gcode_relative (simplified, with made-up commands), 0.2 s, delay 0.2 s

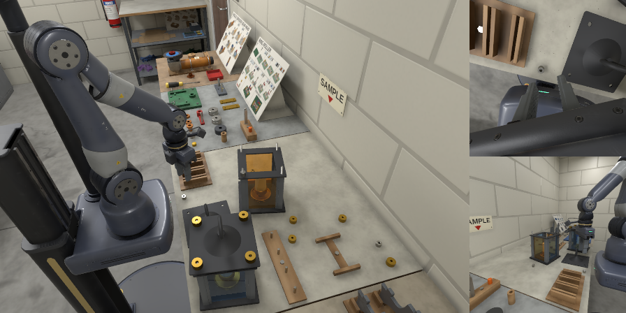R 241 95 974, 1 -1 -100, 55 -84 1, 32. Base. Camera 257 -685 1652, 16 76 -63, 97 -24 -5

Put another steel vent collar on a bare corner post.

G91 G1 X-1.6 Y1.5 Z-23.5 A0.1 B-0.2 C0.7 S31.7
